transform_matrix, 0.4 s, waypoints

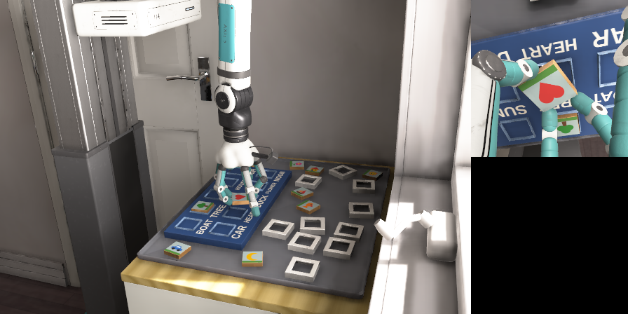R 384 -121 75, 0 0 -100, -92 -40 0, 47, tips 0 -31 146, 101 -33 139, 18 26 146, -18 25 146, -99 -32 140. Camera 790 -1118 612, -35 86 -37, 93 36 -6
matrix: 0.399 -0.917 -0.003 0.384 -0.917 -0.399 0.001 -0.121 -0.002 0.003 -1.000 0.075; gripper: 0.047; thumb: 0.000 -0.031 0.146; index: 0.101 -0.033 0.139; middle: 0.018 0.026 0.146; ring: -0.018 0.025 0.146; little: -0.099 -0.032 0.140

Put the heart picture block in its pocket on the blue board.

matrix: 0.002 -1.000 -0.004 0.368 -1.000 -0.002 0.003 -0.127 -0.003 0.004 -1.000 0.061; gripper: 0.032; thumb: 0.000 -0.027 0.145; index: 0.104 -0.034 0.137; middle: 0.017 0.023 0.145; ring: -0.017 0.022 0.145; little: -0.099 -0.032 0.139
